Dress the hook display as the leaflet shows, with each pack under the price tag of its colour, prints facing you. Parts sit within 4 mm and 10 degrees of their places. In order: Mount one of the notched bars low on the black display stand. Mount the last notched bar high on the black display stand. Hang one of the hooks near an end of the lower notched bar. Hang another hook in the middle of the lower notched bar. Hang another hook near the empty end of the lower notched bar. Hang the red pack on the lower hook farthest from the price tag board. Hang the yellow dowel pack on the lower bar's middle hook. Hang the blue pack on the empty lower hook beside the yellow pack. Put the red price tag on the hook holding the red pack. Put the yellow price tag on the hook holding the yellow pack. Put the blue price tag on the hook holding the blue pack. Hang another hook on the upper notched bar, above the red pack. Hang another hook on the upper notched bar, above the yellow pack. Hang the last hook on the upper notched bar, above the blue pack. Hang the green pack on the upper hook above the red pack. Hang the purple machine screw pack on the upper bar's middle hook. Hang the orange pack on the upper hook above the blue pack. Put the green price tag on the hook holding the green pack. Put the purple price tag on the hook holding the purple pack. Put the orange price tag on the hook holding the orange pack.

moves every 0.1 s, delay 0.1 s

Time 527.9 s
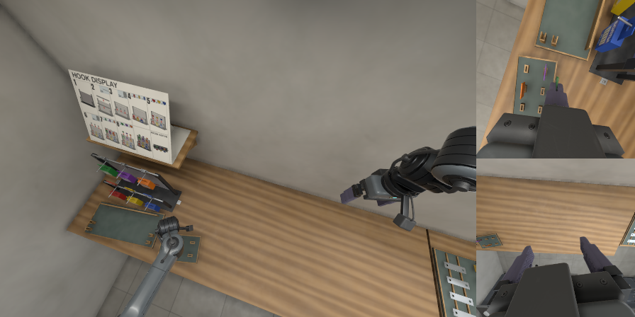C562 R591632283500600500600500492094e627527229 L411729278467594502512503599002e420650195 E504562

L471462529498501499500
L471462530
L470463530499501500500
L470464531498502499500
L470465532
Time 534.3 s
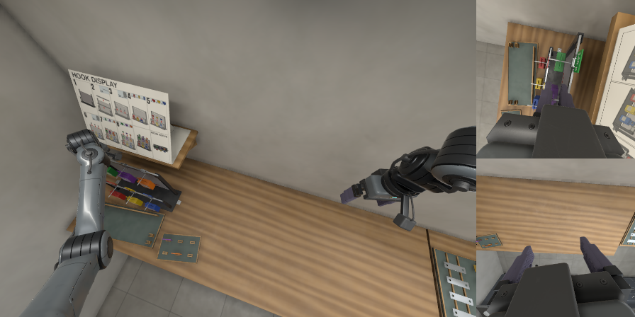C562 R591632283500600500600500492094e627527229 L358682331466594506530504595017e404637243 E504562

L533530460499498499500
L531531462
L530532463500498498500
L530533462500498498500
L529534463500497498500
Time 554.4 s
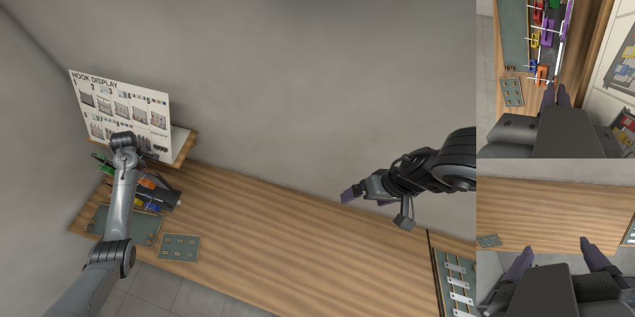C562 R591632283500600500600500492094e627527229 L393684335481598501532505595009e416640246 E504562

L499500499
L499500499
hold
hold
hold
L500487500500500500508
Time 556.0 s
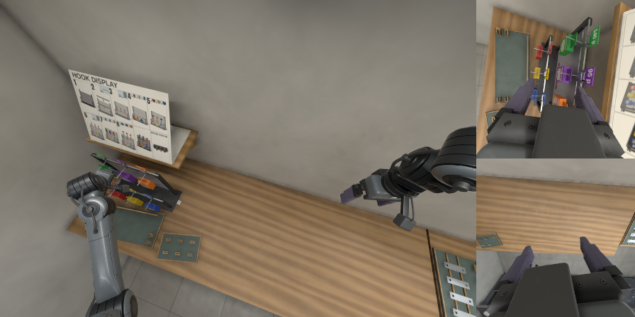C562 R592632283500600500600500492094e627527229 L364677310467588534534477591094e421651214 E504562

L472505457475500489500
L481502468479500490500
L489500479486500493500
L496501489492500497500
L498501495
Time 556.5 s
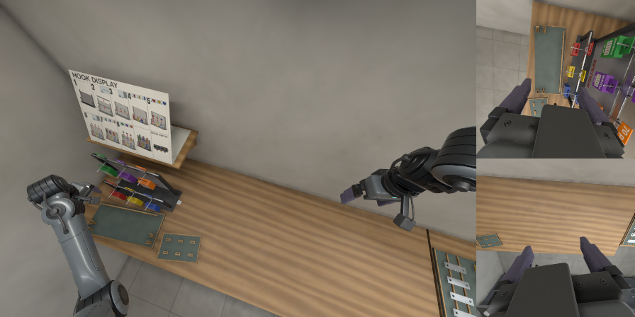C562 R592632283500600500600500492094e627527229 L352679293481598503533503594094e412648219 E504562

hold
L500500500
hold
hold
hold
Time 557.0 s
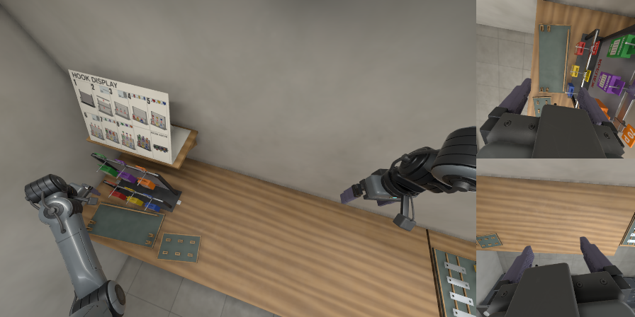C562 R591632283500600500600500492094e627527229 L352679292481598501533505594094e411648219 E504562

hold
hold
hold
hold
hold
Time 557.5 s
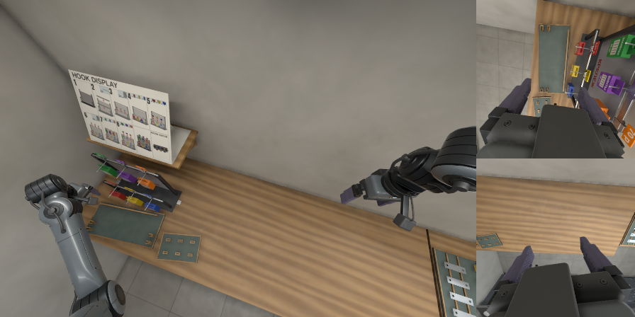C562 R591632283500600500600500492094e627527229 L352679292481598501533505594094e411648219 E504562

done
